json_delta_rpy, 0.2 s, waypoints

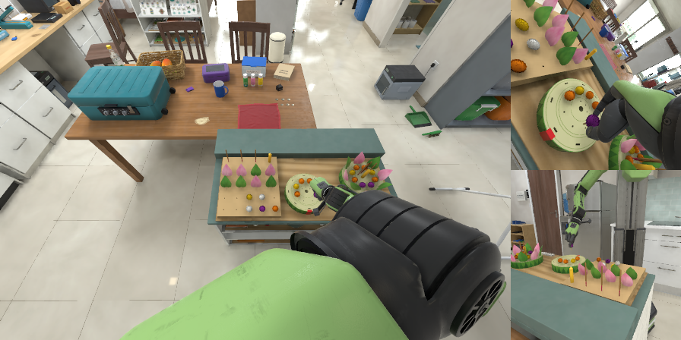R 291 -441 136, -4 -27 -96, 99 -13 -1, 14, tips 16 25 124, 15 64 125, 7 45 63, -10 43 56. Base. Head -28 58. Camera 110 -33 896, 47 -25 -85, -47 -88 0

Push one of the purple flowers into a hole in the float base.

{"arm": {"position": {"x": 2.0, "y": -2.4, "z": -33.0}, "rotation": {"roll": 2.7, "pitch": -0.6, "yaw": -5.3}, "grip": 0.00, "thumb": {"thumb_x": 1.5, "thumb_y": 14.3, "thumb_z": -3.2}, "index": {"index_x": 2.4, "index_y": -14.4, "index_z": -4.9}, "middle": {"middle_x": 0.0, "middle_y": 0.1, "middle_z": 0.0}, "ring": {"ring_x": 0.0, "ring_y": 0.0, "ring_z": -0.1}}, "base": {"forward": 0.1, "left": 0.0, "turn_left": 0.0}, "head": {"pan": 0.3, "tilt": 0.1}}
